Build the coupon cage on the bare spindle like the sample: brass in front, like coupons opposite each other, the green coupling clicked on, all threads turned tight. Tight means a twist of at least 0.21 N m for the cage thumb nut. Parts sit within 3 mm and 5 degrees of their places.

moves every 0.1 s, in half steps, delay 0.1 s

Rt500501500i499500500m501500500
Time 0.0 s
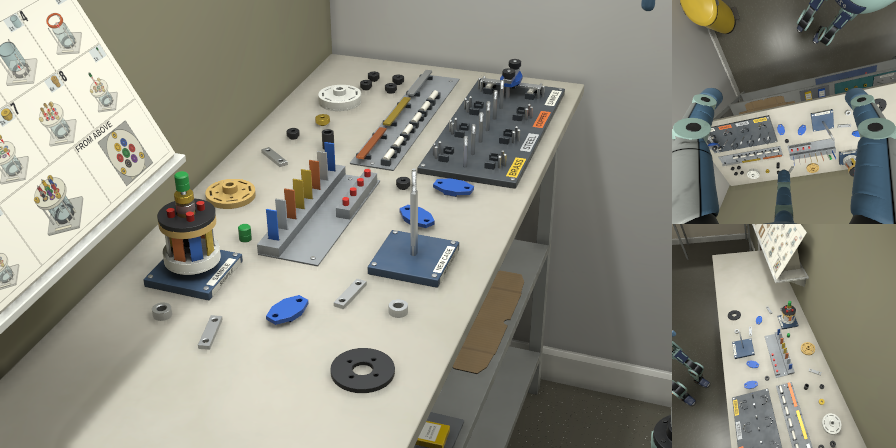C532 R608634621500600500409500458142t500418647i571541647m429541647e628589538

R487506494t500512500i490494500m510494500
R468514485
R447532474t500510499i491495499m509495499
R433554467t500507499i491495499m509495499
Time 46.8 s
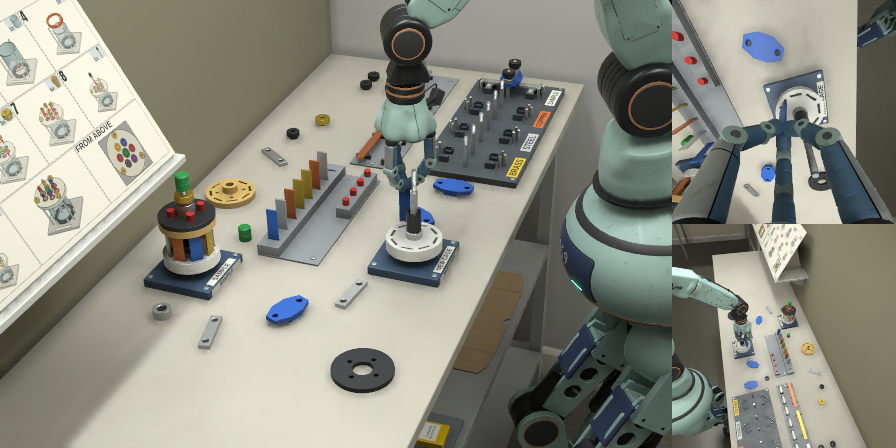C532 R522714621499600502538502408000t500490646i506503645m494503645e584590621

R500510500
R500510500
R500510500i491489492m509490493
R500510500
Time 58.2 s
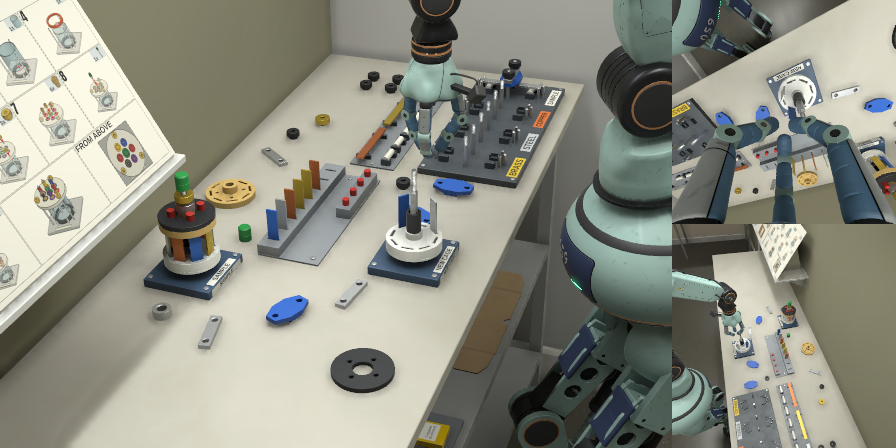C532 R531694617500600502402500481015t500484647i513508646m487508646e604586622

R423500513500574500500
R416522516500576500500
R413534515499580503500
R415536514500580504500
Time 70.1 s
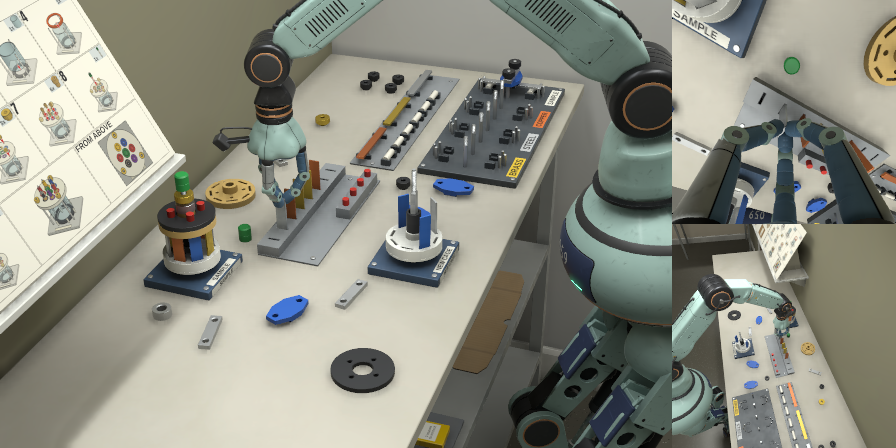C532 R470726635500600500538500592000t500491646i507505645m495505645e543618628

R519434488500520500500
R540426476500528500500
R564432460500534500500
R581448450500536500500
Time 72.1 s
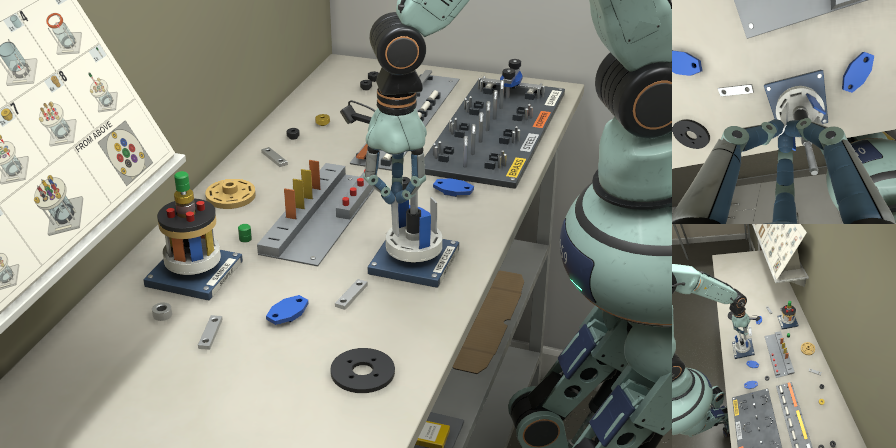C532 R517713610497600498592503540000t500491646i507505644m495505645e581591619

R499510498499500503500m511490492
R499512498
R500510500
R500510500
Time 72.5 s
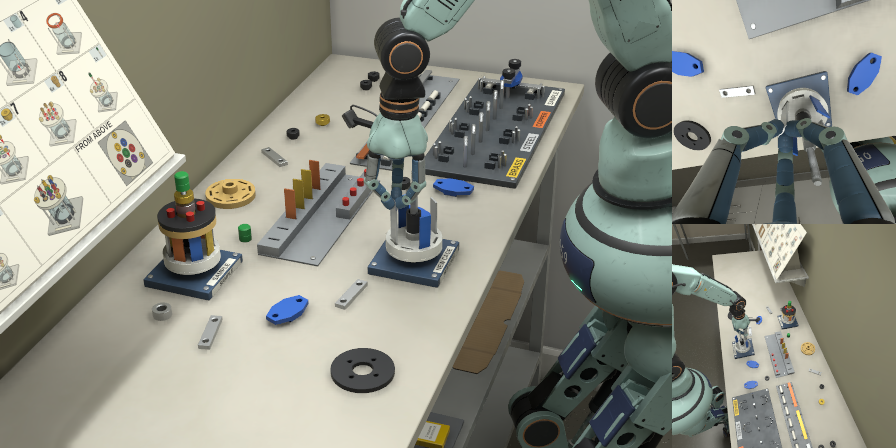C532 R517715610495600498592506540000t500491646i507505644m495505645e581591619

R500510500
R500510500
R500510500
R500510500
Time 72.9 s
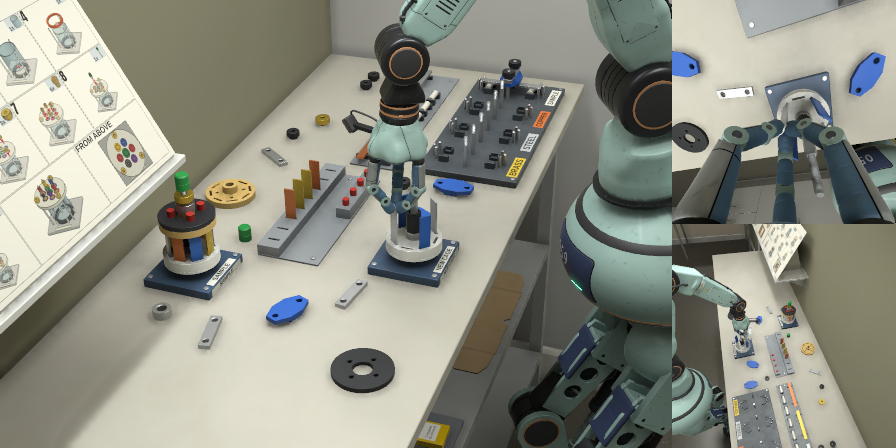C532 R517718610495600498592506540000t500491646i507505644m495505645e579592619

R500510500
R500510500
R500508500
hold
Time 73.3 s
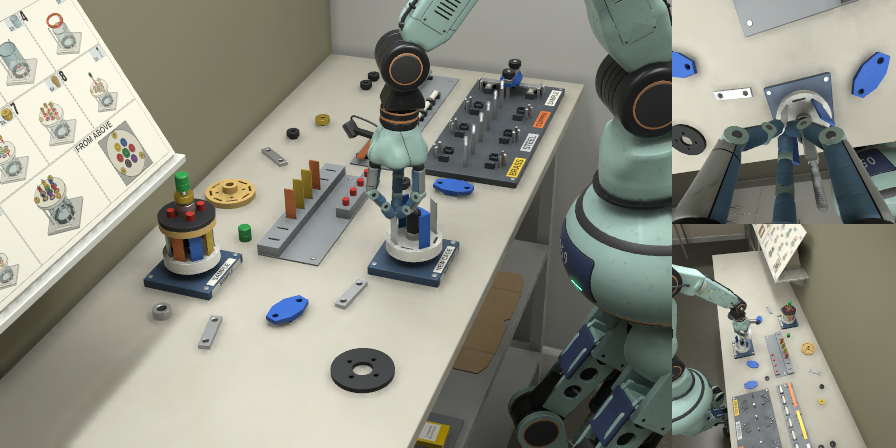C532 R517720610495600497592506540000t500491646i507505644m495505645e578593619

hold
hold
hold
R503502501t500507496i495495497m505494496
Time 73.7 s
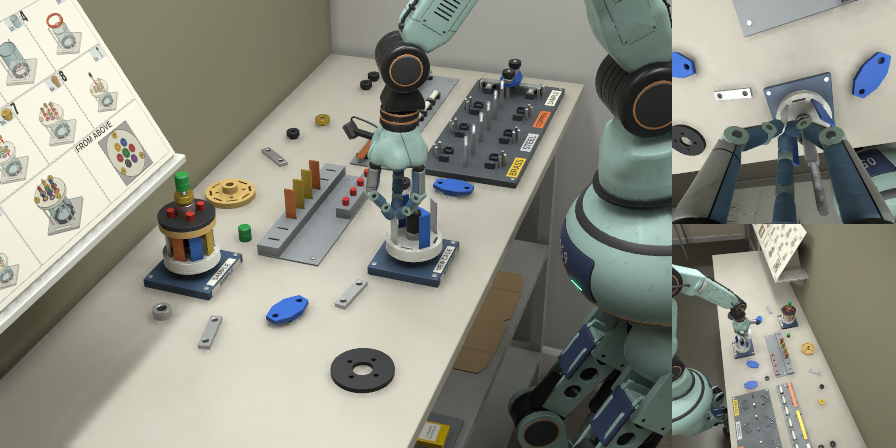C532 R517720610495600497592506540000t500491646i507505644m495505645e577593619

Rt500499500i499500500m501500500
Rt500498500i502501500m498501500
R500496500t500498500m497502500
R500476500
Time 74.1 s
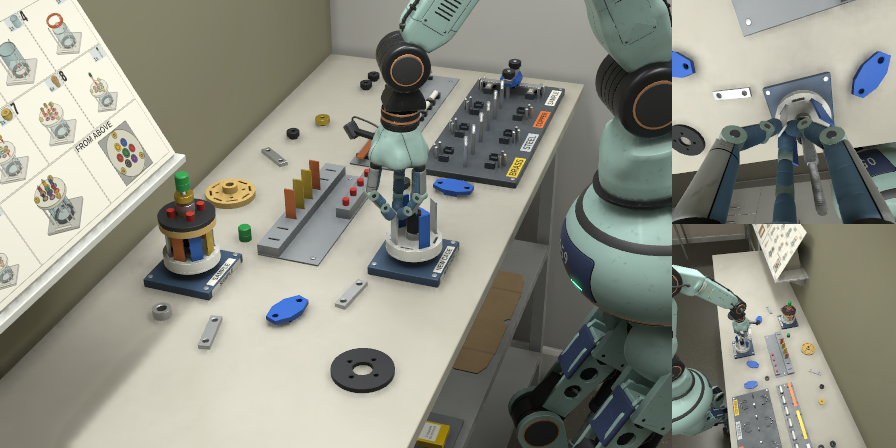C532 R517720610495600497592506540004t500488647i508506645m494506645e578593619

R500452500i499499500m499500500
R500426500t500495500i504502501m495502501
R495414504i506503501m494502501
R476434520502492499500t500495500i506503501m494502501
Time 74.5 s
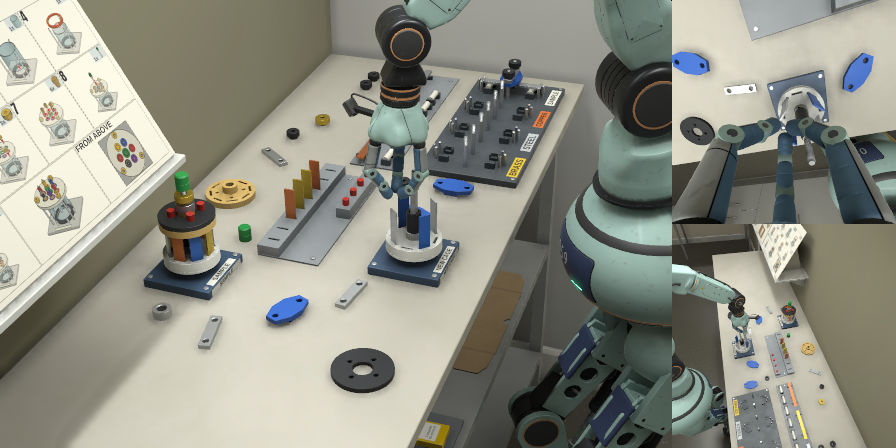C532 R517708610495600497592506540010t500485646i510507645m490507645e585590620

R452464536501482497500t500498500
R430494552503472497500i502501501
R419514560503462497500
R416528564503458497500m499500500
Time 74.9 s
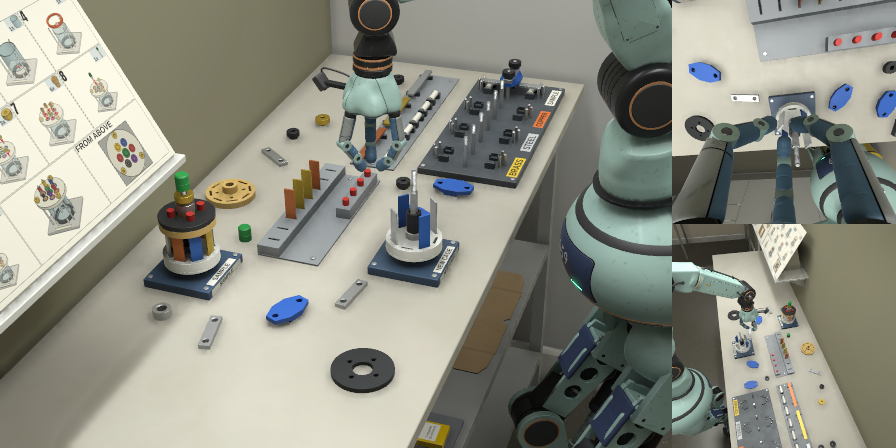C532 R506701619497600498584504554019t500482646i515509646m485509646e583591621

R416534566504456499500
R418540565504456499500
R419544562504458499500
R425546556503460501500
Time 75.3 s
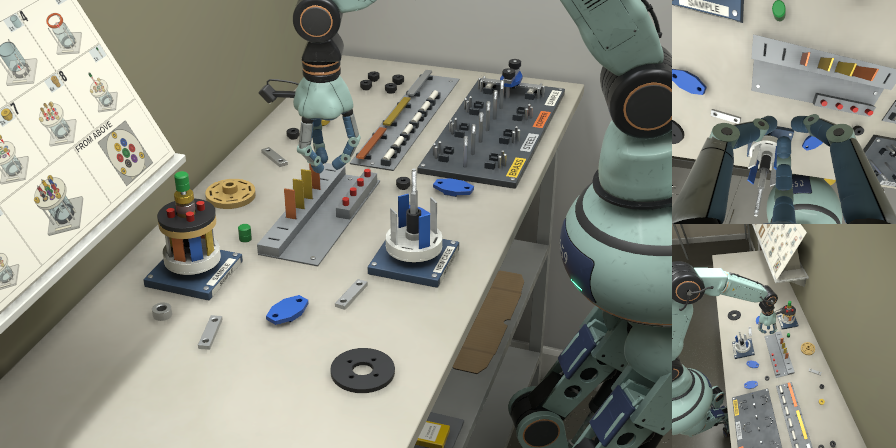C532 R488709633500600499562501578019t500482646i515509646m485509646e564600625

R434548550501462502500
R451542539501470502500
R465534527501478502500
R484516513
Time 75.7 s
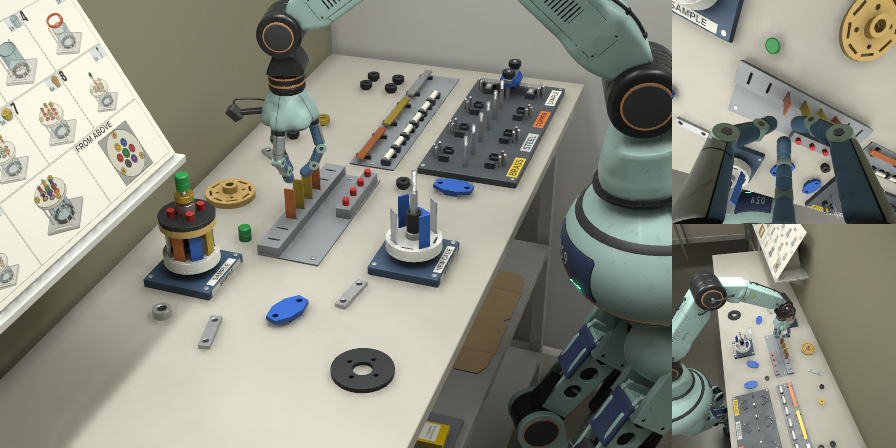C532 R475718643501600500540500592019t500482646i515509646m485509646e550611630

hold
R499500498
R499500498
hold
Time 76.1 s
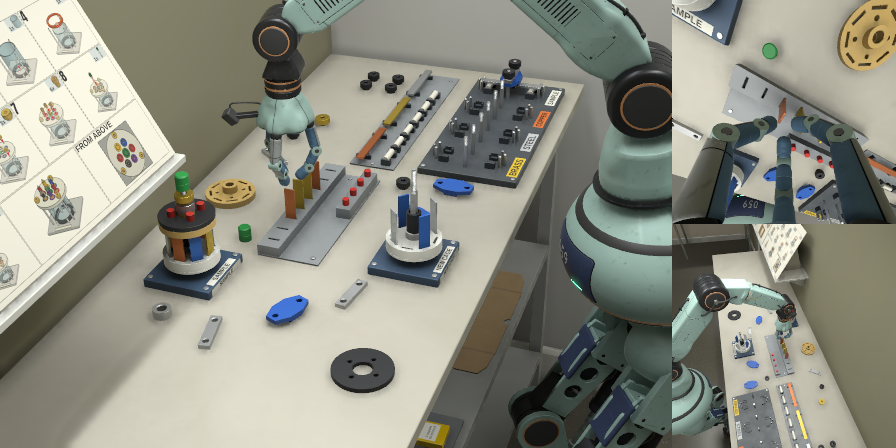C532 R474720644500600500538500592019t500482646i515509646m485509646e547613631

hold
R500514500
R500530500
R500534500
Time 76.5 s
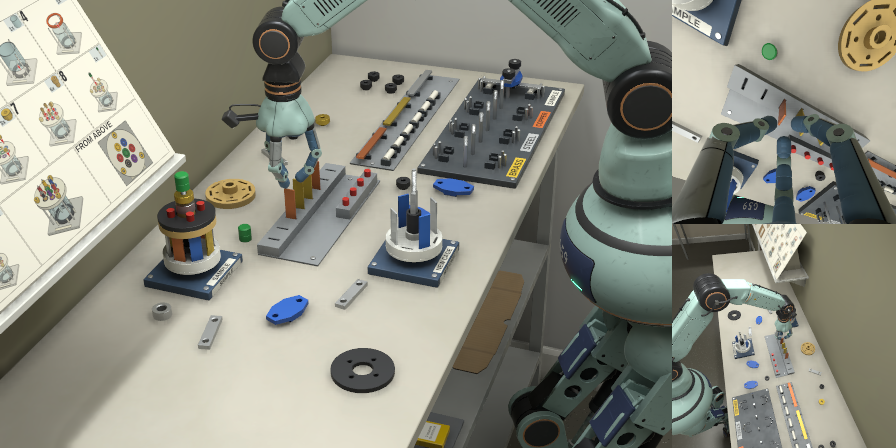C532 R474722644500600500538500592019t500482646i515509646m485509646e547614631

R500530500t500505500i496497500m504498500
R500518500
Rt500505500i496497500
Rt500505500i496497500m504498500
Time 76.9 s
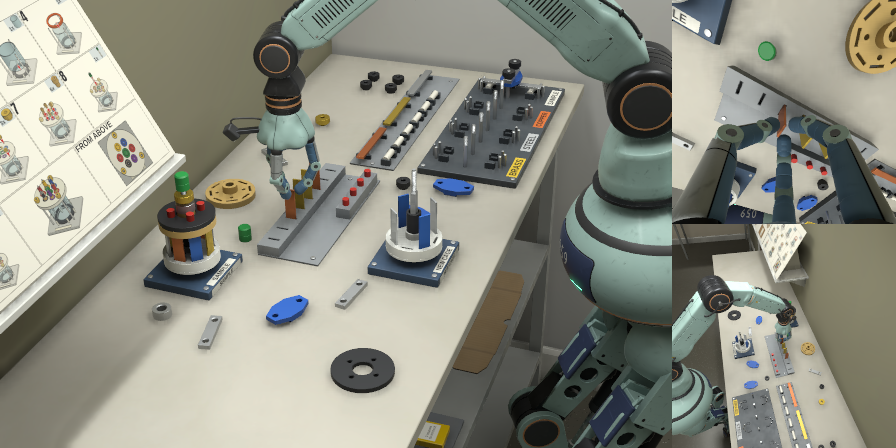C532 R474727644500600500538500592012t500487647i512507647m488507646e545616631

Rt500505500i496497500m504498500
Rt500505500i495497500m504498500
Rt500502498i497498498m502498498
R500502500t500507496i491494494m508494495
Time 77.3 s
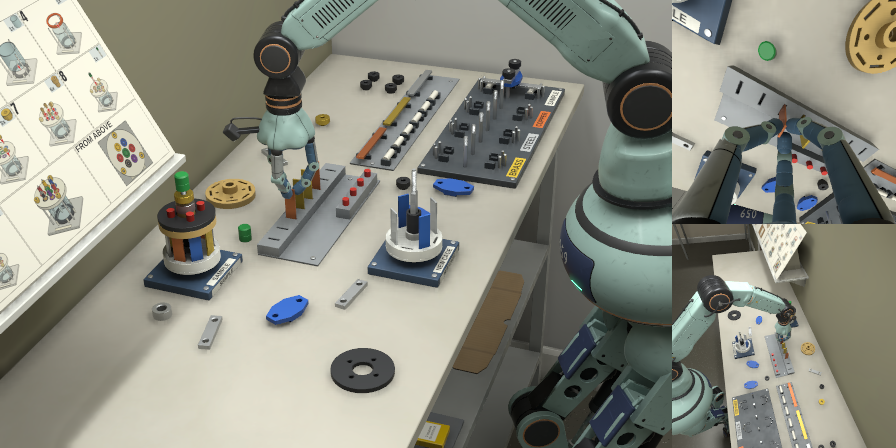C532 R474727644500600500538500592005t500490647i509506648m491507647e545616631

Rt500512493i486491490m513491491
R500500500t500513492i487491490m513491491
Rt500514492i488491491m511491492
R500496500t500513493
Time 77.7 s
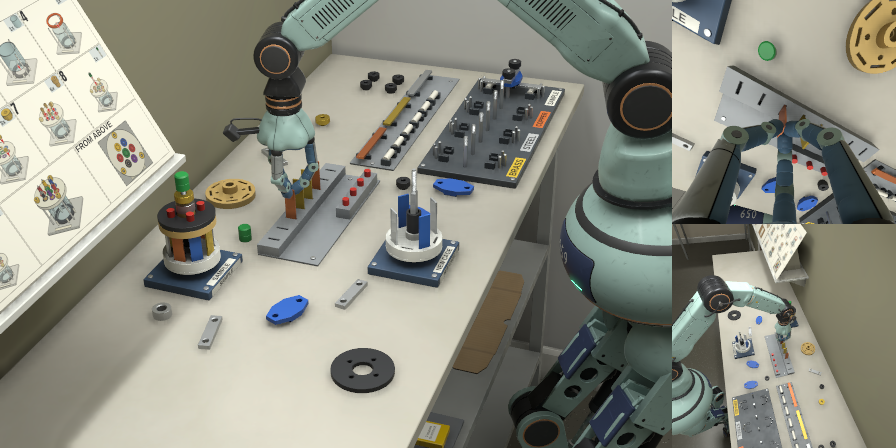C532 R474727644500600500538500592000t500491646i506505645m494505645e545616631

R500476500i489490492
R502450499m510491493
R509424494500498500500
R518408486
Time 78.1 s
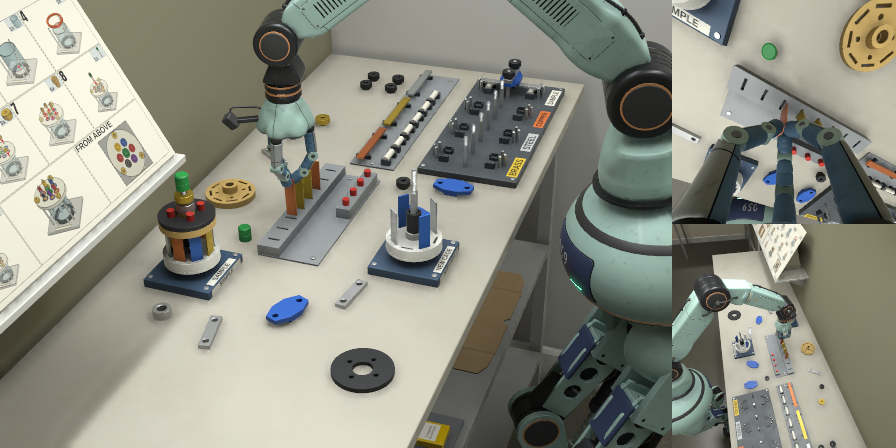C532 R474720643500600500538500593000t500491646i506504645m494505645e547614631

R538408472
R558414457i490489492
R569424447
R578434441
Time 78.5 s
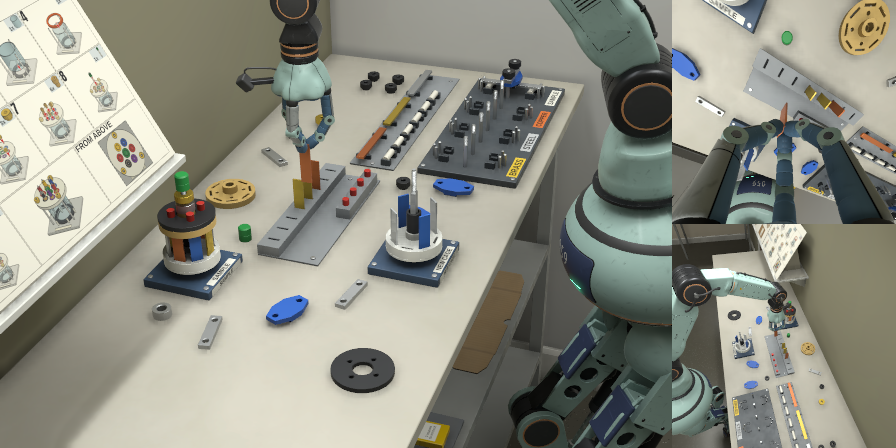C532 R484700636499600500537500593000t500491646i506504645m494505645e560603627

R581442440m509490493
R582448437499498498500
R585456434
R588466430
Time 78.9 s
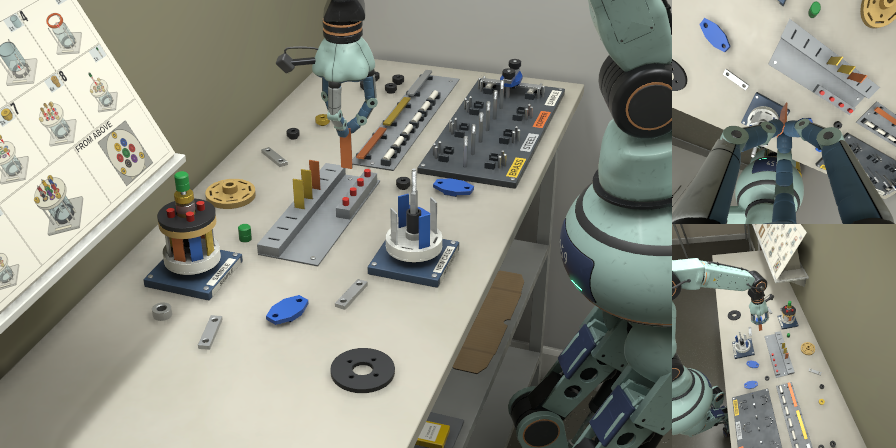C532 R501688623499600500536500593000t500490646i506504645m494504645e579592623

R588484430i491489493
R583504432
R558540451
R533574470t500514492m508490494
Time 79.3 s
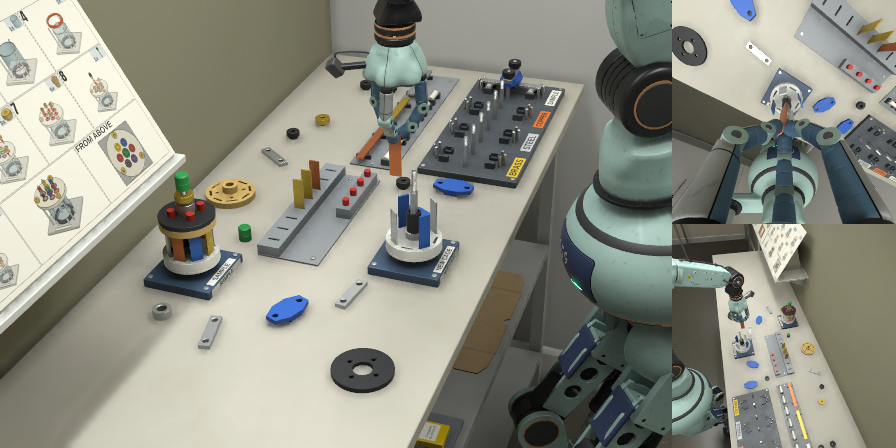C532 R519687609499600500536500593000t500490646i506504645m494504645e596587621

R512596487
R503598497
R502582499
R502558499i492488493
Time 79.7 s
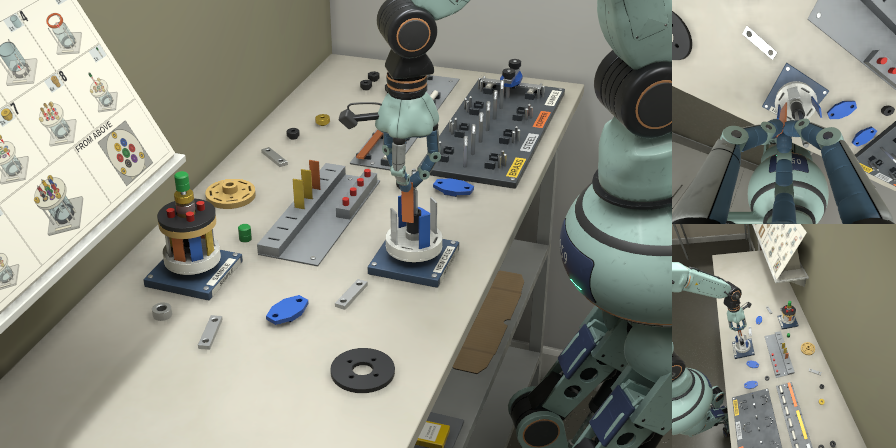C532 R522707606500600500536500593000t500490646i506504645m494504645e589589620

R500532500
hold
hold
Rt500515492m507490494
hold
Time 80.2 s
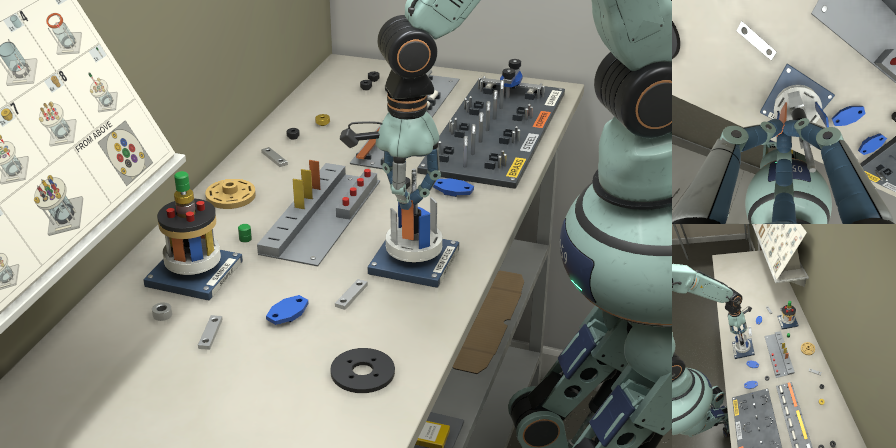C532 R522712606500600500536500593000t500490646i506504645m494504645e584590619

R500504500496500501500
R499508498494502502500
R500508500494502502500
R500508500496502501500t500515491i493488493m506491494
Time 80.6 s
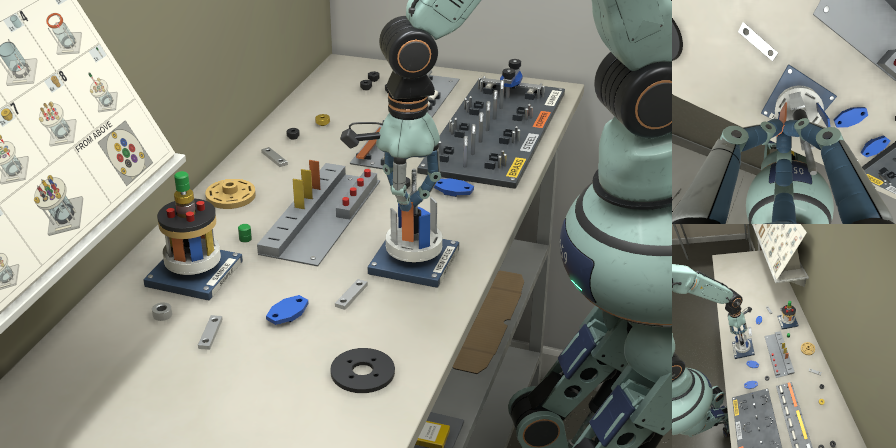C532 R522713606499600498537503593000t500490646i506503645m494504645e584590619

R502510499
R502510499
R500510500
R500510500i494488493m505490495
